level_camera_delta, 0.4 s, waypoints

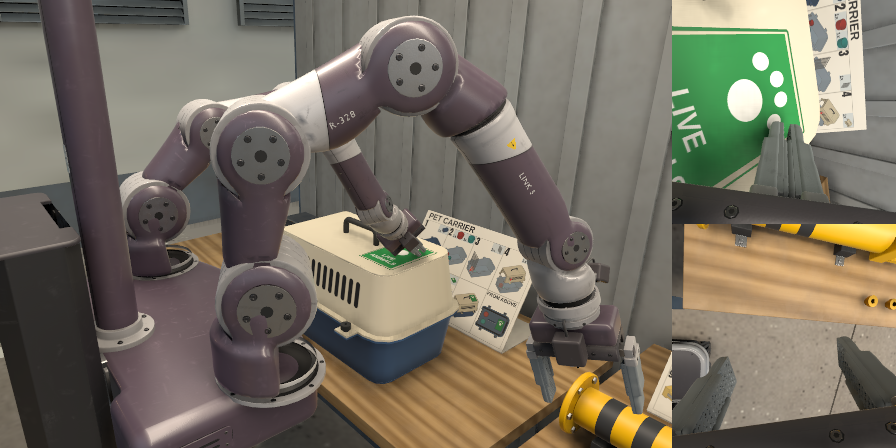R 328 430 550, 33 94 -3, 77 -29 -57, 94. L 195 469 1142, 52 64 56, 72 -68 12, 4. Base. Camera 780, 0 33 94, 100 0 0

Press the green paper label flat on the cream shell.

R500500500 L479451479499500501544 B500500500
